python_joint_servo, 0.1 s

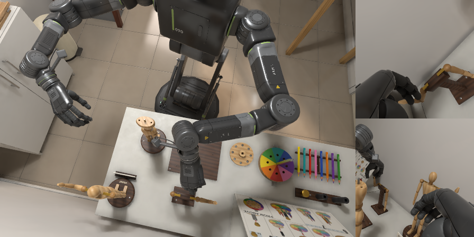R joints 73 54 -58 85 121 -57 -20, 536 -184 313, -6 57 -82, 68 62 38, 50, tips 15 14 125, 21 79 126, 4 80 125, -12 80 122, -27 82 109. L joints 90 37 -85 90 49 -97 60, 569 252 235, -13 31 -94, -95 -31 2, 33, tips 15 -23 124, 24 -71 126, 6 -71 125, -10 -40 66, -22 -39 60. Torso joints 324. Base. Camera 645 222 1033, -30 -14 -94, -43 90 0
right.servo_j([1.271, 0.946, -1.009, 1.489, 2.120, -0.988, -0.346])
right.gripper.move(0.050)
right.move_thumb(0.015, 0.014, 0.125)
right.move_index(0.021, 0.079, 0.126)
right.move_middle(0.004, 0.080, 0.125)
right.move_ring(-0.012, 0.080, 0.122)
right.move_little(-0.027, 0.082, 0.109)
left.servo_j([1.578, 0.639, -1.478, 1.566, 0.860, -1.699, 1.053])
left.gripper.move(0.033)
left.move_thumb(0.015, -0.023, 0.124)
left.move_index(0.024, -0.071, 0.126)
left.move_middle(0.006, -0.071, 0.125)
left.move_ring(-0.010, -0.040, 0.066)
left.move_little(-0.022, -0.039, 0.060)
torso.move(0.324)
base.move(0.000, 0.000, 0.000)

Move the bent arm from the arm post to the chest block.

right.servo_j([1.273, 0.947, -1.009, 1.490, 2.120, -0.989, -0.345])
right.move_middle(0.004, 0.080, 0.126)
left.servo_j([1.564, 0.590, -1.556, 1.382, 0.772, -1.632, 0.928])
left.move_index(0.024, -0.071, 0.125)
left.move_middle(0.006, -0.070, 0.125)
left.move_little(-0.021, -0.039, 0.059)
